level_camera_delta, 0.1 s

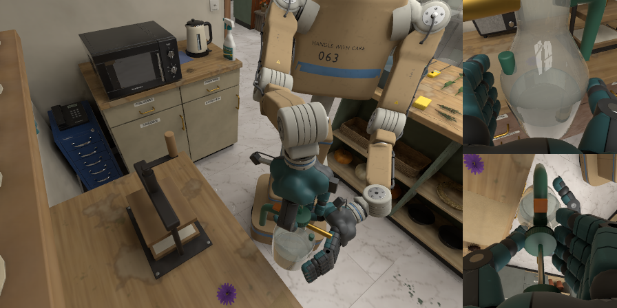R 169 530 321, 17 98 -6, 55 -4 84, 44, tips 0 -36 180, 43 34 184, 14 34 184, -14 34 184, -43 34 184. L 191 682 312, -89 33 -32, -32 7 94, 150, tips 0 89 180, 43 -86 183, 14 -86 183, -14 -86 183, -43 -86 183. Camera 797, 1 71 70, 100 -1 0

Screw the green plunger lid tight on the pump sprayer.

R500497500500500500485t500519494i500490498m500490498r500489497l500490498 L500500500500500500501t500500500i500499501m500499501r500499501l500499501
